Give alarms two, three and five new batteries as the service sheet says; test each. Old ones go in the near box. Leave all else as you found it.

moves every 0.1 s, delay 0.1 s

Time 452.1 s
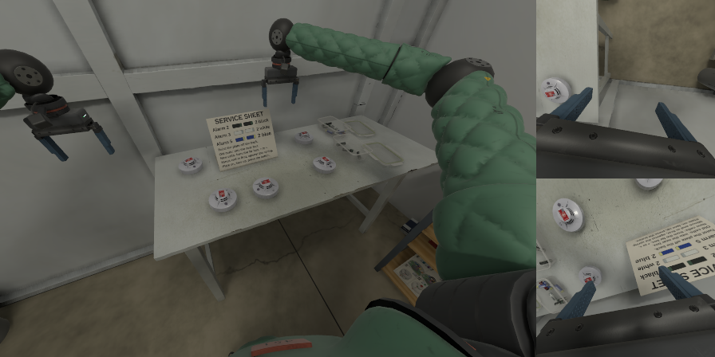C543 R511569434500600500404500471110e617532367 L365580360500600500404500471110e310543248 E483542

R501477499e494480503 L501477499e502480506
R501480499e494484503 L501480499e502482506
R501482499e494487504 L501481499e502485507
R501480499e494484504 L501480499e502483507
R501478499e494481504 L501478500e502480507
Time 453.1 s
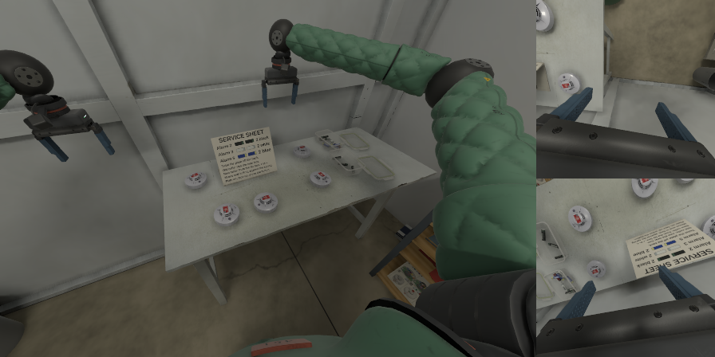C543 R511569434500600500404500471110e617532366 L365580360500600500404500471110e310544247 E483542

R501477499e493481504 L501477499e502480507
R501479499e494481504 L501478499e502481507
R501477499e493480504 L501476499e502480507
R501476499e493480504 L501476499e502479507
R501475499e493480504 L501475499e502478507
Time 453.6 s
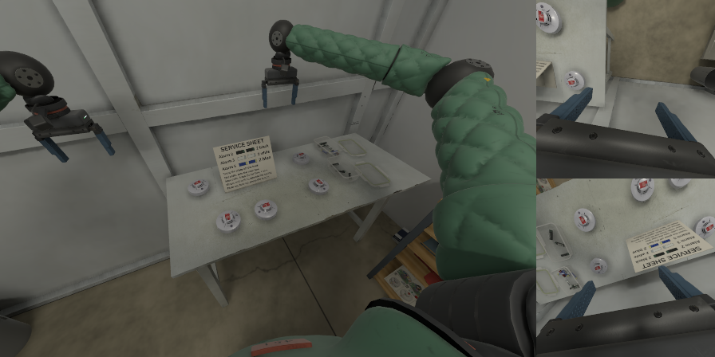C543 R511570434500600500404500471110e617532366 L365580360500600500404500471110e310544247 E483542

R501477499e493481504 L501477499e502479508
R501476499e493480504 L501475499e502479508
R501477499e493480504 L501476499e502480508
R501475499e493479504 L501475499e502478508
R502476499e493480504 L502476499e502478508
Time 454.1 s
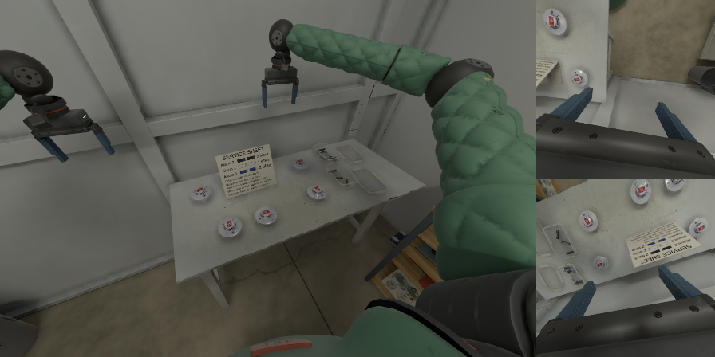C543 R511569434500600500404500471110e617532366 L365580360500600500404500471110e310544247 E483542

R501476499e493480504 L502475499e502478508
R501480499e493481504 L501479499e502480508
R501484499e493483504 L501483499e502482507
R502488499e493489504 L501488499e502488507
R501491499e493495504 L501492499e502494508
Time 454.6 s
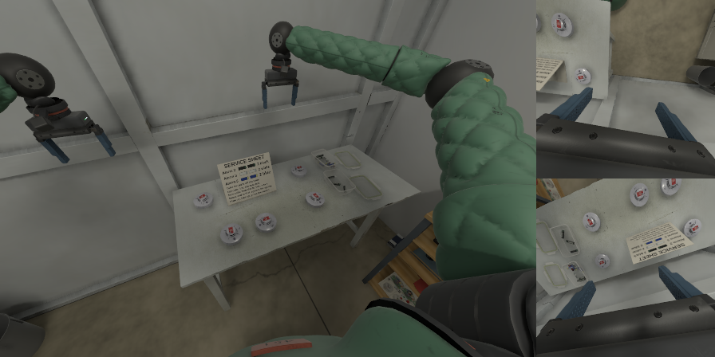C543 R511571434500600500404500471110e617533366 L365582360500600500404500471110e310544247 E483542

L501496499
hold
hold
hold
hold
hold
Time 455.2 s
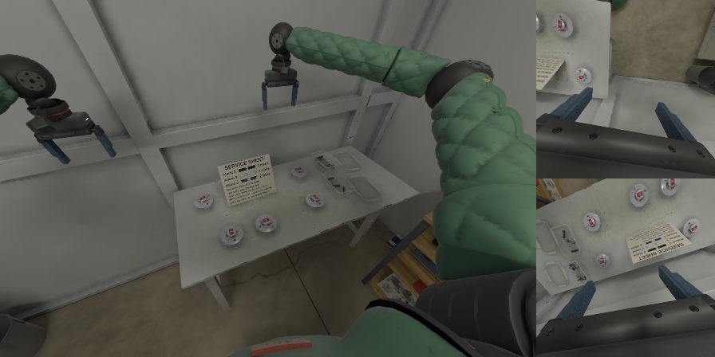C543 R511571434500600500404500471110e617533366 L365582360500600500404500471110e310544246 E483542

B501496501
B501488502
B502480503
B503473503
B504466504
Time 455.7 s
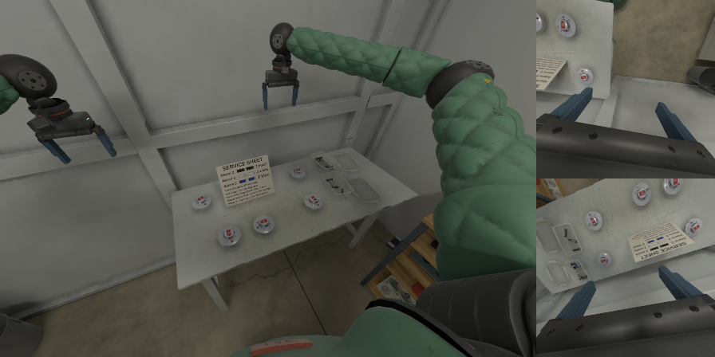C543 R512571434501600500404501471110e618533366 L366582360500600500404500471110e310544247 E483542

B505460505
B506453506
B506449507
B507444508
B508441508
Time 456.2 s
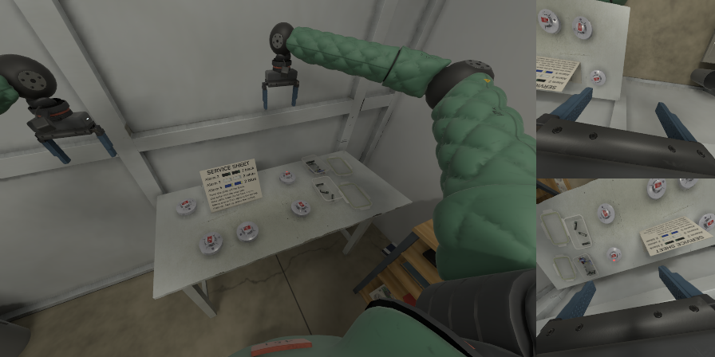C543 R511571434500600500404500471110e616533364 L365582360500600500404500471110e308544247 E483542

B508437508
B507436508
B508436508
B508436508
B507439508
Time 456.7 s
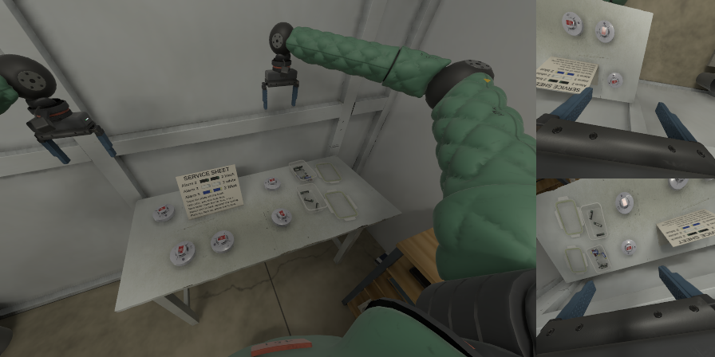C543 R511571434500600500404500471110e614533364 L365582360500600500404500471110e306544246 E483542

B507441508
B507445507
B506450506
B506454506
B505461505
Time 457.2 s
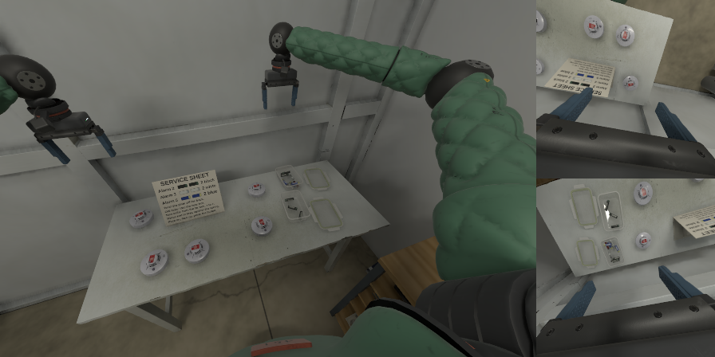C543 R511571434500600500404500471110e615533364 L365582360500600500404500471110e307544246 E483542

B504468504
B503475503
B502482502
B501490501
hold
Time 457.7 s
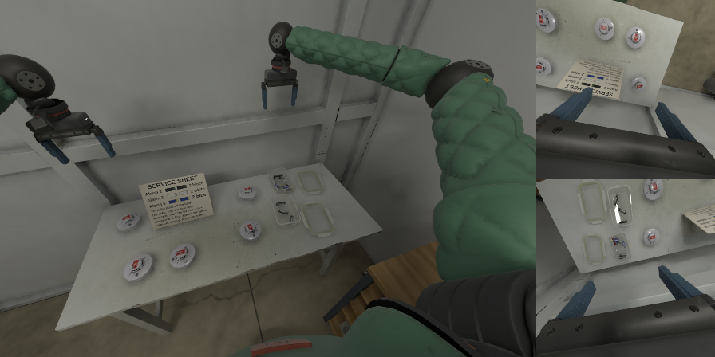C543 R510571434500600500404500471110e616533365 L364582359500600500404500471110e308544246 E483542

hold
hold
hold
hold
hold
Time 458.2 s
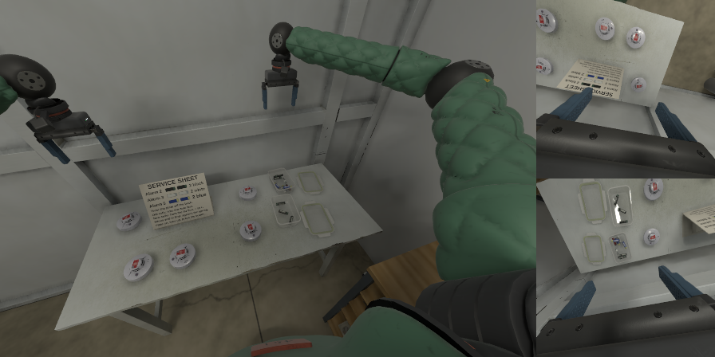C543 R511571434500600500404500471110e618533366 L365582360500600500404500471110e310544247 E483542

L498506501500507500500
L492515502500516500500
L488522504500525500500
L485526505500532500500
L485528506500535500500e501511506
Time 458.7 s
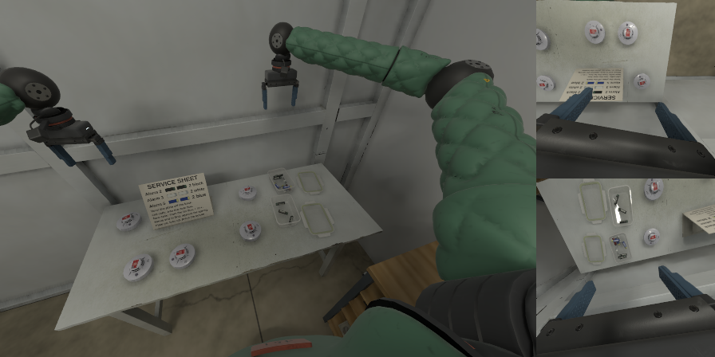C543 R511571434500600500404500471110e617533366 L361590362500600500400500499110e309547246 E483542

L485528506501535500500e501509505
L486527506501536500500
L486526505501535501500
L486527505500535501500
L486527506500535500500
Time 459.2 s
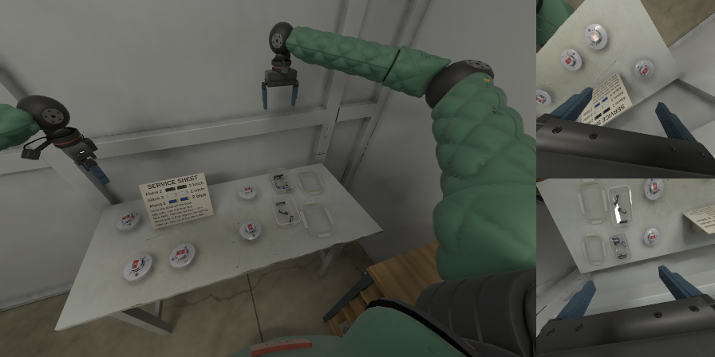C543 R511571434500600500404500471110e617533366 L352605365500600500420500560110e309552245 E483542

L486528506500536500500e503510511
L485527506501535500500e503507511
L485527506501535500500
L486526505501535500500
L486526505500535501500
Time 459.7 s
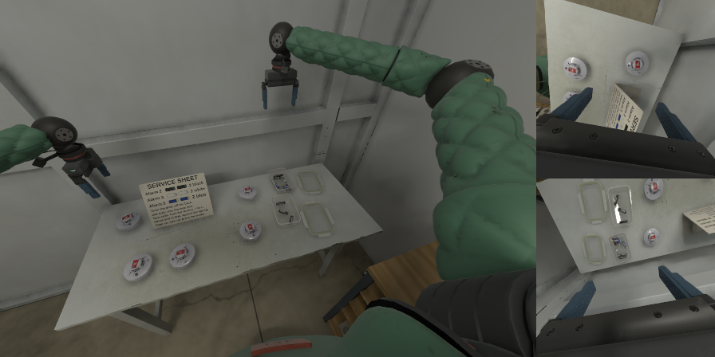C543 R511571434500600500404500471110e617533366 L344621369501600500475500597110e309557246 E483542

L486526506500535501500
L486526506501535500500e504508513
L487528506501536500500
L488528505501535500500
L490528504500534500500
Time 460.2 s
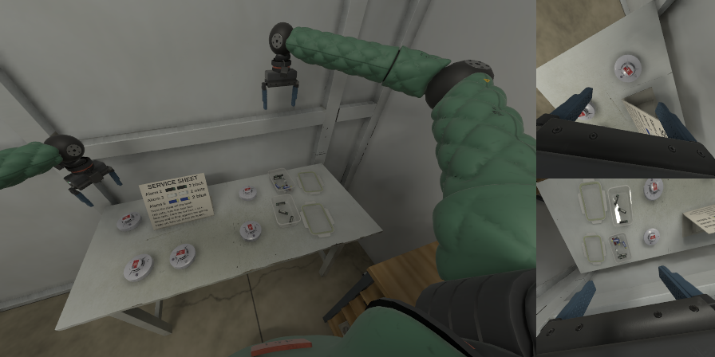C543 R511571434500600500404500471110e617533366 L336637372500600500540500592110e310562248 E483542

L491528503500535500500
L494529502501535501500e505510514
L497530500501531501500
L500529500500527500500
L502525499500521500500
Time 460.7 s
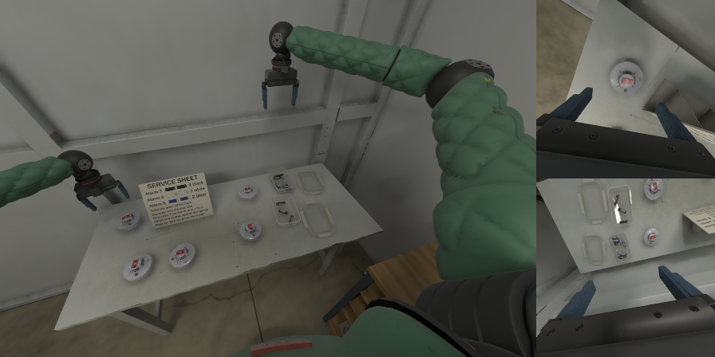C543 R511571434500600500404500471110e617533366 L332654374500600500586500552110e311566251 E483542

L501517499501515500500
L501508499501508500500
L501501499
hold
hold
hold
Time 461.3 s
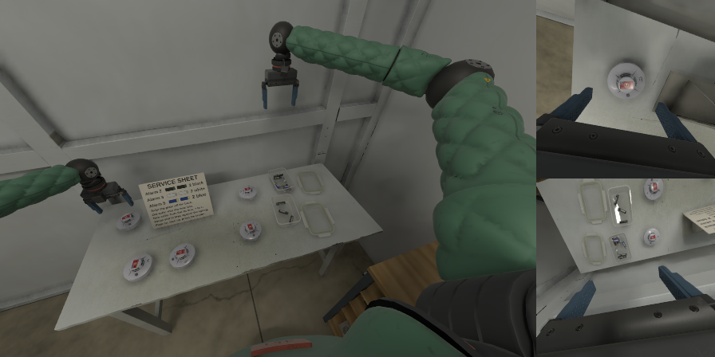C543 R511571434500600500404500471110e617533366 L332661374501600500594499535110e312570252 E483542

hold
L502496499
L503496499
hold
hold
hold
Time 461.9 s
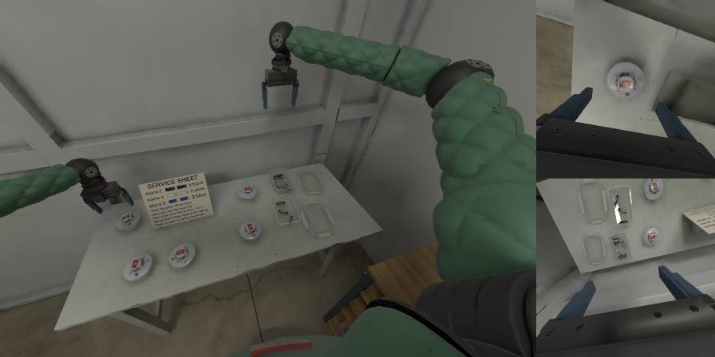C543 R511571434500600500404500471110e617533366 L332660374501600500594499535110e312570252 E483542

hold
hold
hold
L501507500
L501517500
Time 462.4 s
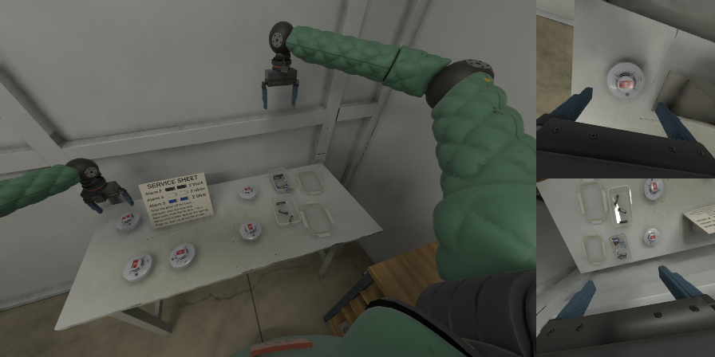C543 R511571434500600500404500471110e617533366 L332660374501600500594499535110e312570252 E483542

L501527501500500501500
L500533501e509515519
L500535501
L501532500
L501528499
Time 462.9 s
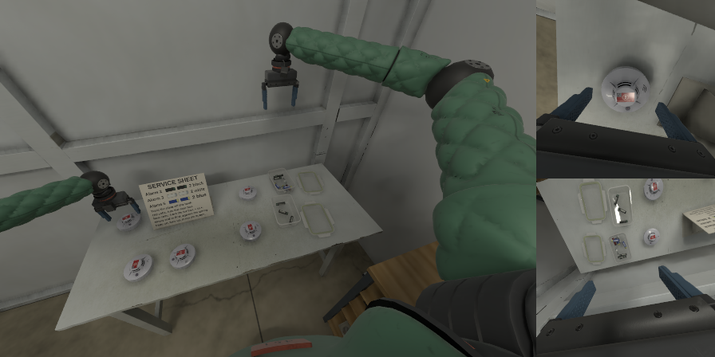C543 R511571434500600500404500471110e617533366 L332678375500600500594500535110e314576256 E483542

L501523499
L501516500
L501510499
L501504499
hold
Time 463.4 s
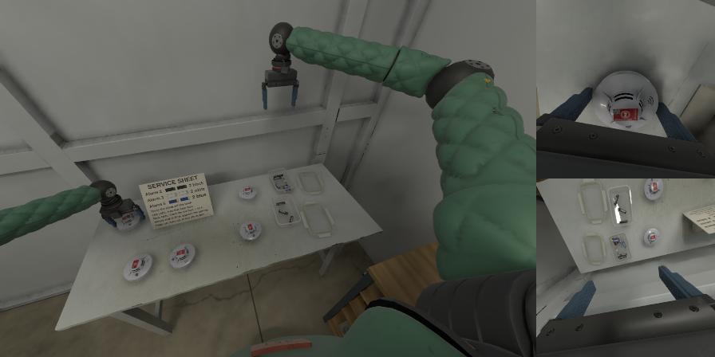C543 R511571434500600500404500471110e618533366 L332688374500600500594500535110e316582258 E483542

hold
hold
L501498500500500500460
L501498500500500500460
L501498499500500500460
L501498499500500500490
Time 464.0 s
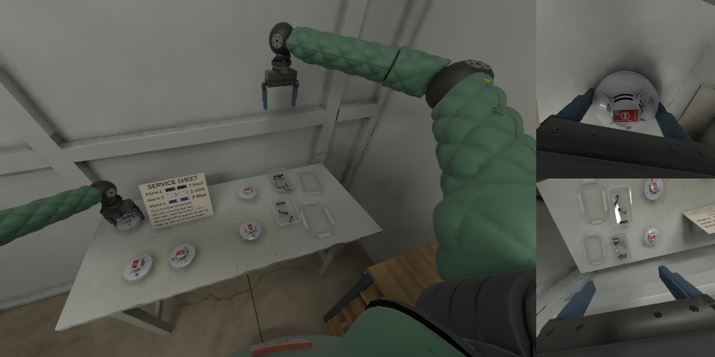C543 R511571434500600500404500471110e617533366 L332689375500600500594500535099e316582258 E483542

L501498499500500500490
L501498499500500500490
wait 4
R501499499500500500462 L501489499
L501479499e501494508
L500467500e499488505
L501457499e498486502
L501450499e498486502
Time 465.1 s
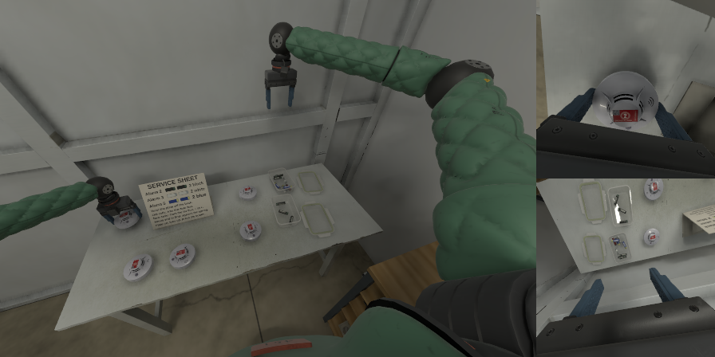C543 R511571434500600500404500471072e618533366 L332681374500600500594500535099e315578257 E483542

L501449499e498484502
R502499499 L501449499
L502453500500499501500
L502461501502495502500
L503469502505491504500
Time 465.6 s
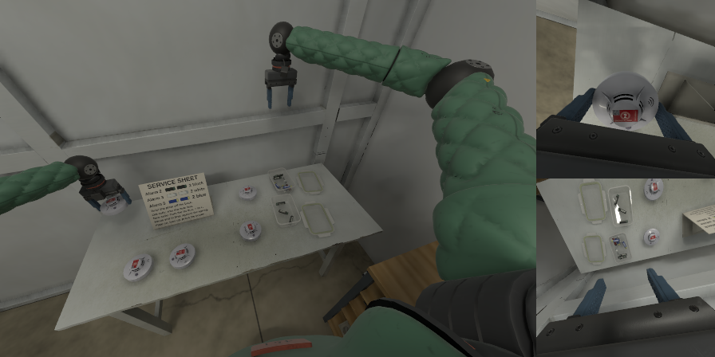C543 R511571434500600500404500471072e617533366 L332655375499600500594500535099e312568252 E483542

L504480504509486507500
L505487504512481509500
L506491505515477510500
L507492505517475510500e501501503
L508492505519475509500
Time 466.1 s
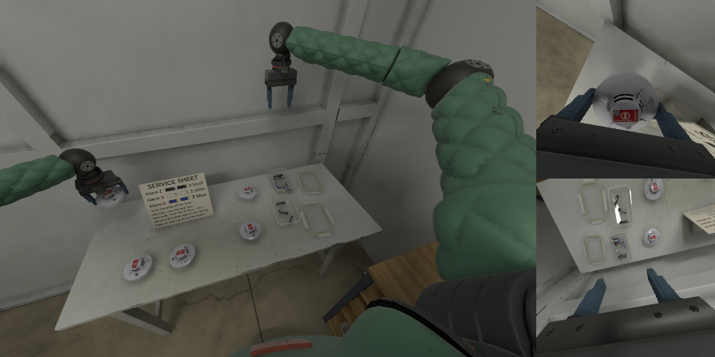C543 R511571434500600500404500471072e617533366 L334646377484597516579503562099e310565247 E483542

L508490505521475508500
L509488504523476507500
L510484504524477506500
L511482503525478505500
L512482503526479504500
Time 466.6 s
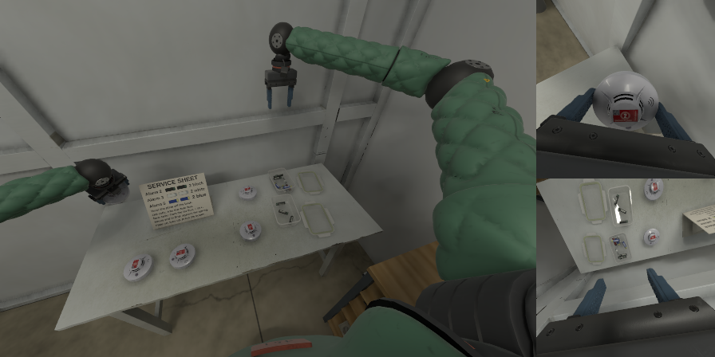C543 R511571434500600500404500471072e617533366 L338641380458582539544480588099e310568245 E483542

L513479503527481502500
L515477502528483501500
L516476501530485501500e505514510
L517475500531486500500e505513511
L519474499531487499500
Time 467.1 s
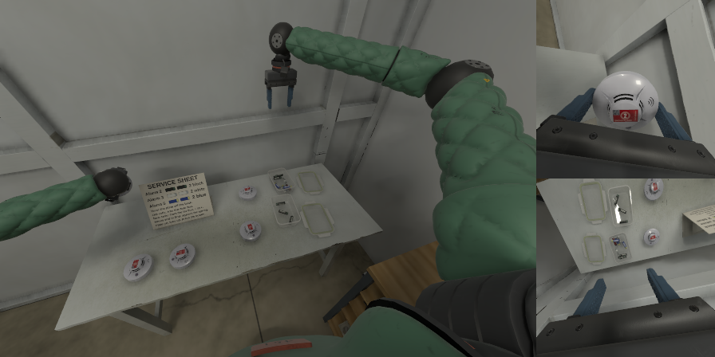C543 R511571434500600500404500471072e617533366 L344630382439555557515438577099e311575245 E483542

L521473498532489498500
L523472498533491498500
L524473497533493498500
L526472496533495498500e510520517
L527472495533496497500e511519519
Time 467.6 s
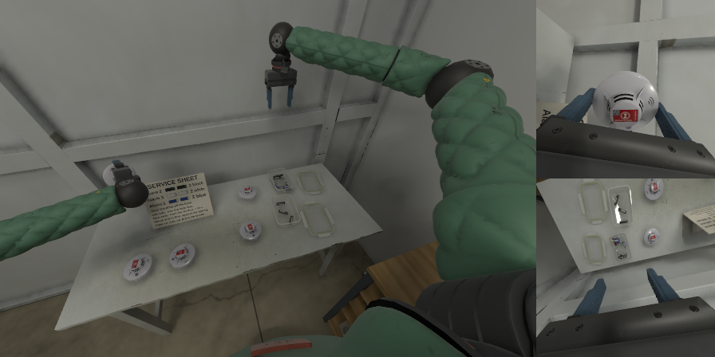C543 R511571434500600500404500471072e617533366 L355616381429520567501404529099e313584249 E483542

L530473494533499497500e512520519
L533473492534501497500e512522518
L533474491533503498500e513521518
R500498497500499500500 L534475491534505498500e514520520
R496498491500496500500 L537476490533507498500
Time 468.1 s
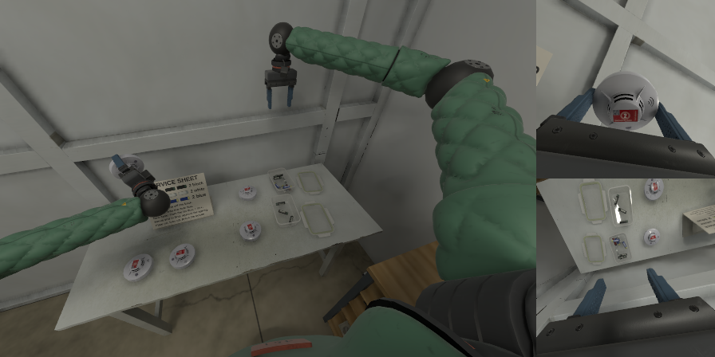C543 R511571434500600500404500471072e617533366 L371602377428482567494406468099e318593256 E483542

R491497483500491500500 L539478489532510498500e517528516
R484495469500485500500 L542479488532512499500e522543509
R477494457500481500500 L541481487531513500500e525548506
R472493449500479500500 L543483485531515501500e526546506
R470492445500479500500 L544485485530516501500e524534511
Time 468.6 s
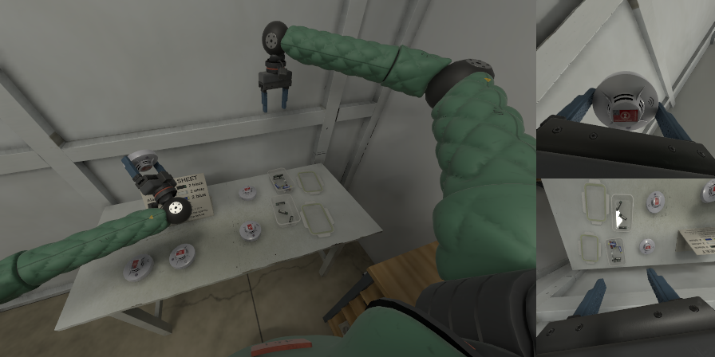C543 R504570422500600500412500452072e616532366 L392591372439446558479440423099e327611262 E483542

R468492443500479501500 L546489485529518502500e521520517
R469493444499479501500 L548491485527520504500e517511520
R469494444499478500500 L550493485526521505500
R469493444500478500500 L550495484525522505500e522520516
R468492442500479500500 L551498483524524506500e523518516
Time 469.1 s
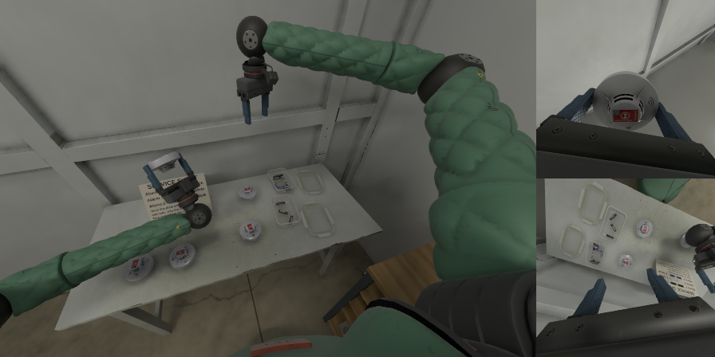C543 R488567393500600500438500422072e610530369 L417585364458418540450484415099e338622269 E483542

R469493443499479500500 L551502482521524508500e518508519
R468492443499479500500 L548503483519523509500e515500523
R469494444499479500500 L542504486516520508500e514497523
R470496447499481500500 L537505488513518508500e513496522
R474502452499484501500 L534507489511516508500e511495520
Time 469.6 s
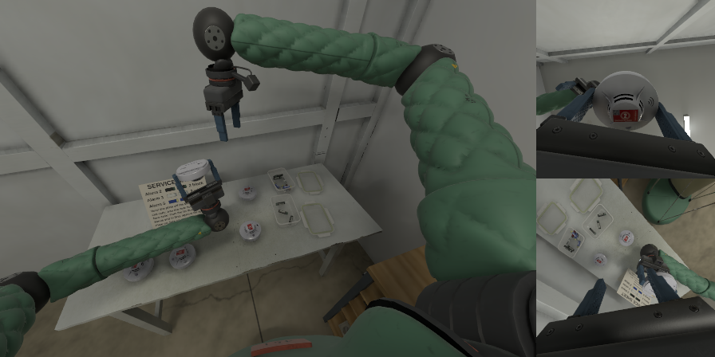C543 R471564363500600500474500404072e594526374 L443587355482403518419505441099e347626279 E483542

R482515467500487501500 L533507489510516509500
R492525484500491500500 L531506490509515508500
R499524494 L526505492507512506500
R501517497e500513503 L520504494505508505500
R501507499e501506501 L510501497503504503500
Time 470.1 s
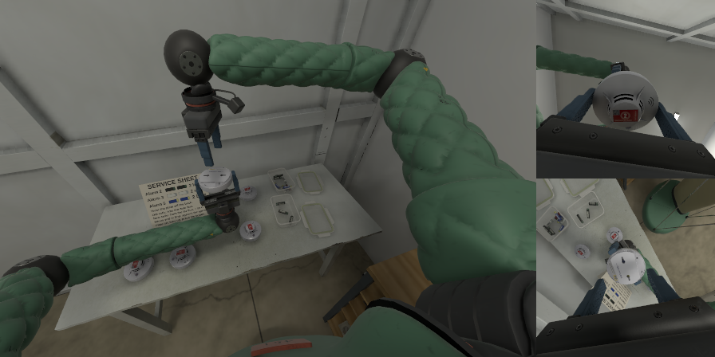C543 R463572349500600500494500400072e584529377 L460591349498400503405501468099e353624288 E483542

R500501498
hold
hold
R500499499 L500498499
hold
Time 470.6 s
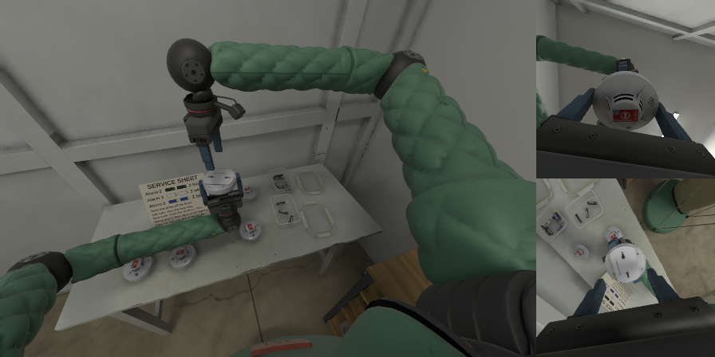C543 R463574348500600500494500400072e584530377 L462592349500400500404500471099e354624290 E483542

hold
R501498498 L500499498
R501498498
hold
hold
hold
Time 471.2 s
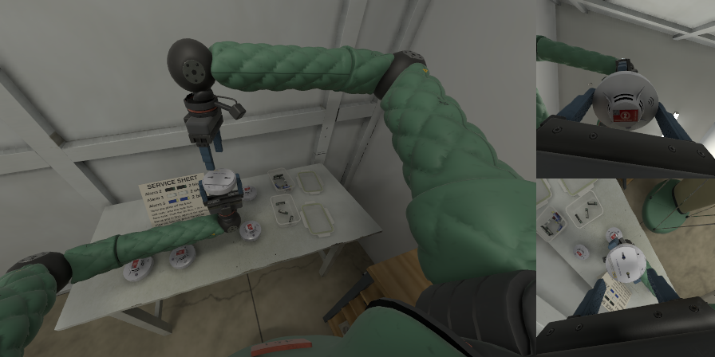C543 R463574348500600500494500400072e584530377 L462592348500400500404500471099e354624289 E483542

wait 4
R500498498
hold
R500498498
hold
hold
R500507499
R499516499
R499525499500499501500
R499529498
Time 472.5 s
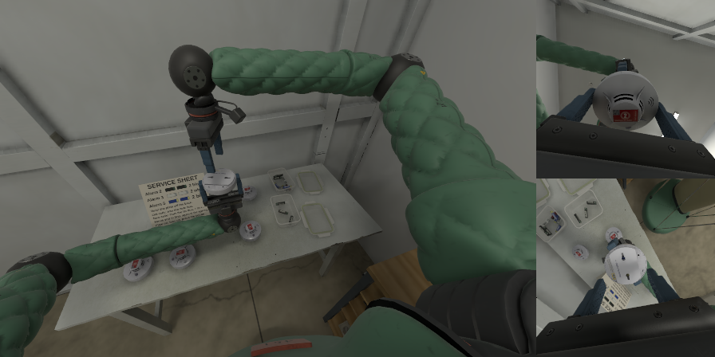C543 R463578348500600500494500400072e584532378 L462592349500400500404500471099e353624289 E483542

R500527498
R500522498e501513502
R500513499
R500507499
hold
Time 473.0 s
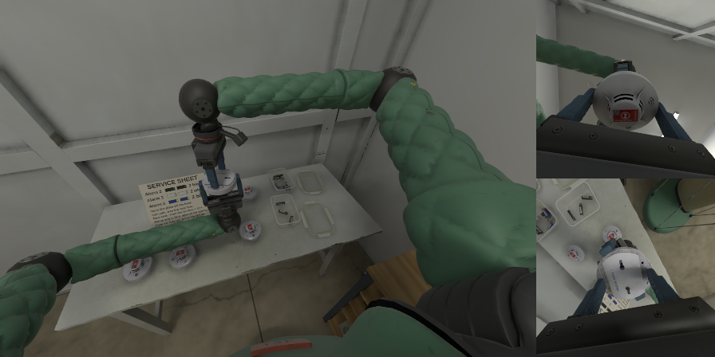C543 R462591348499600500495500400072e584539378 L462592348500400500404500471099e354624289 E483542

hold
hold
R500499499501500500460
R500499498501500500460
R501498498500500500460
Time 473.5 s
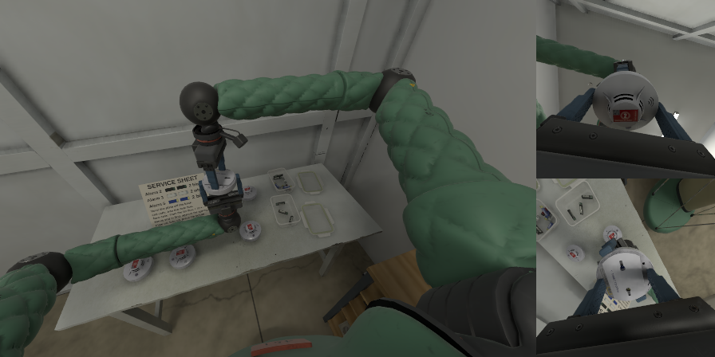C543 R462592348499600500495500400072e584539378 L462592348500400500404500471099e354624289 E483542

R501498499500500500460
R500499498500500500490
R500499498500500500490
R500498498500500500490
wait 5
R500499499500492500500
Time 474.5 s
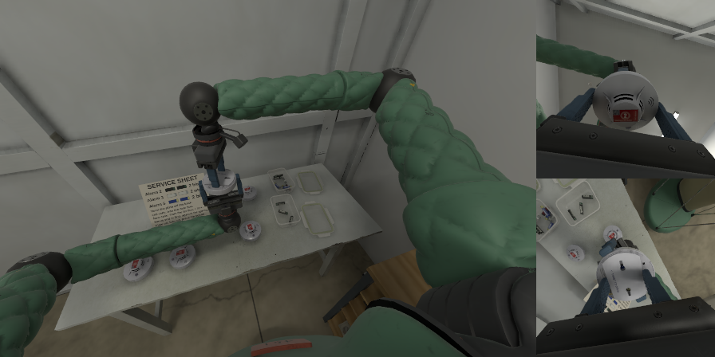C543 R462592348499600501495501400057e584539378 L462592348500400500404500471099e354624289 E483542

R500499499500485500500
R500498498500482500500
R501498498500481500500
R501498498500481500500
R500498498500481500500
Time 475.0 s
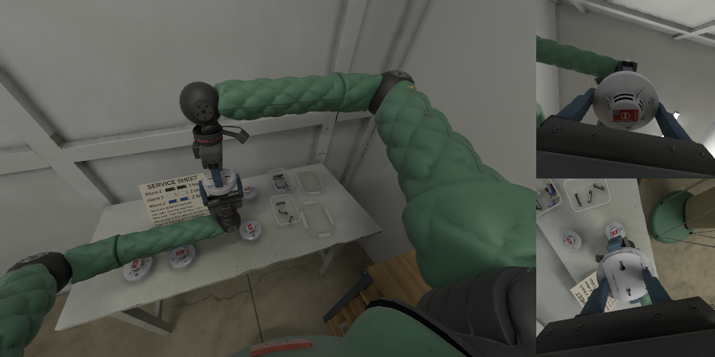C543 R462592348499600500523501403057e584540378 L462592348500400500404500471099e354624289 E483542

R500498499500482500500
R500497499500483500500
R500496498500487500500e498501500
R500494498500492500500
hold
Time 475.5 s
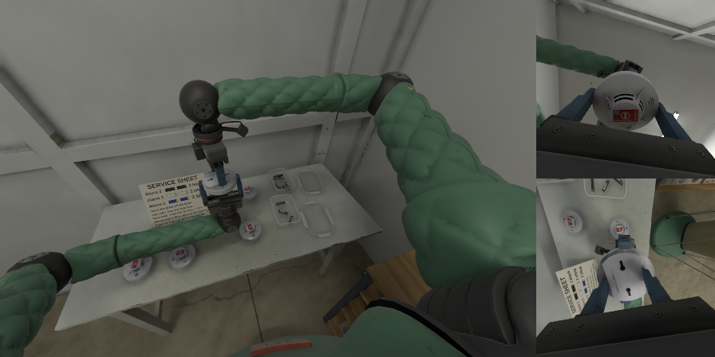C543 R462591348499600500550500413057e584541379 L462592348500400500404500471099e353624289 E483542

R501498499500499500500
hold
hold
R500489499
R502480499
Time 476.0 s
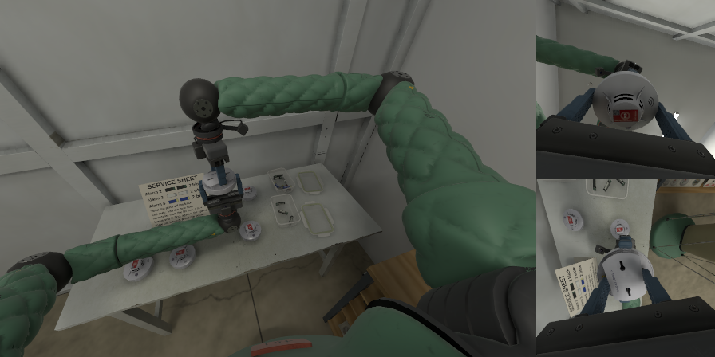C543 R462590348499600500551500414057e584541378 L462592348500400500404500471099e354624289 E483542

R515479500
R532485502500501500500
R551496505500502500500e553504485
R562505507500503500500e565509479
R567508508500503500500e569513473
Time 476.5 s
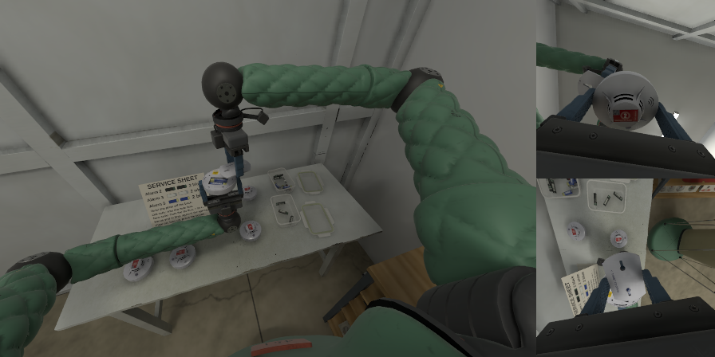C543 R478584350499600500550501413057e599538374 L462592348500400500404500471099e354624289 E483542

R568509508500503499500
R566510508500503499500
R562510507500502499500
R558514506500503499500e557513459
R553519505500503499500e551512459
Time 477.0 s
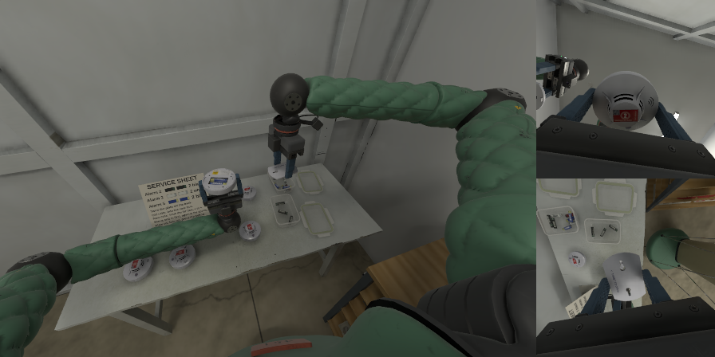C543 R513590355499600500545501411057e635545356 L462592349500400500404500471099e353624289 E483542

R546524505500503499500
R541529505500503499500
R536534505
R531538503500502500500
R527541502501503500500
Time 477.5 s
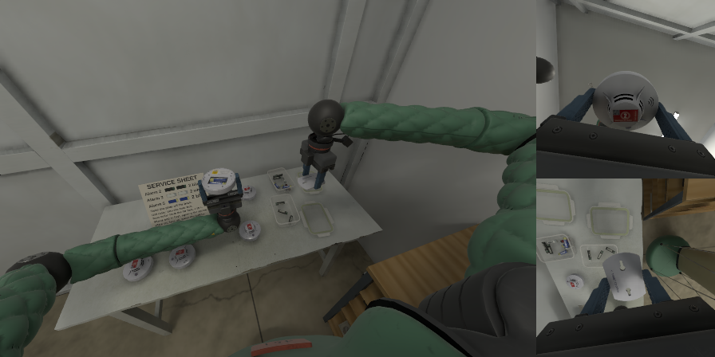C543 R536606358499600499541500409057e658552335 L461592349500400500404500471099e352624289 E483542

R524544502501503500500
R521547501500503500500e511509484
R518550501500503499500
R515551501501503499500
R513553501501503500500
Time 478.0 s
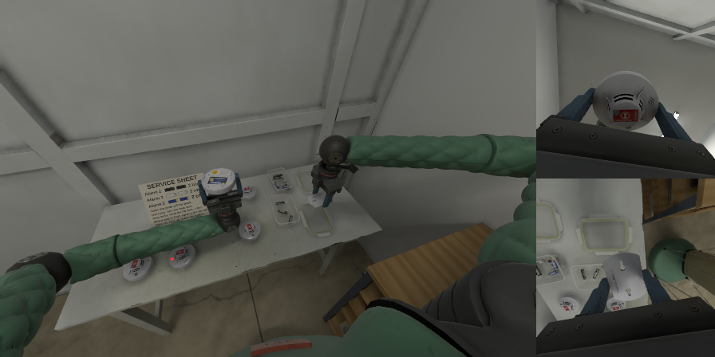C543 R548632360500600499536500407057e667559323 L461592349500400500404500471099e352624290 E483542

R511555500500503500500
R509557500500502500500
R506559499501502500500e493516508
R504559499501502500500e491516511
R503555499500502500500e489518512
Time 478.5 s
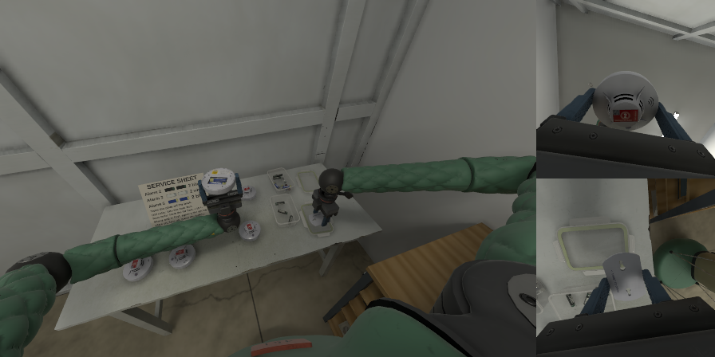C543 R554664361500600500531500405057e667567322 L461592349500400500404500471099e352624289 E483542

R502551499e488518513
R501537499
R500526499501500500500
R500516499
R499510498
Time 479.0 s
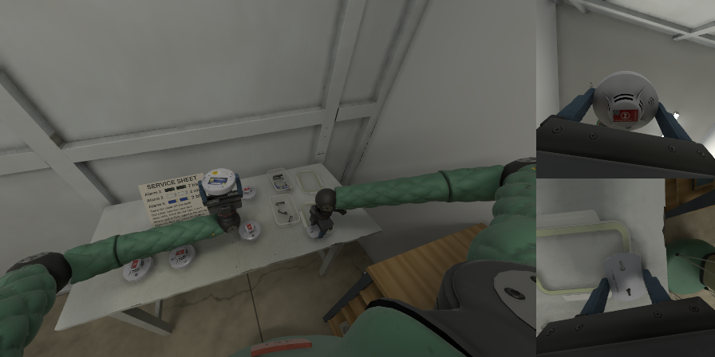C543 R555687360500600500530500405057e663575326 L461592349500400500404500471099e352624289 E483542

R499505499
hold
hold
R499504499499500500515
hold
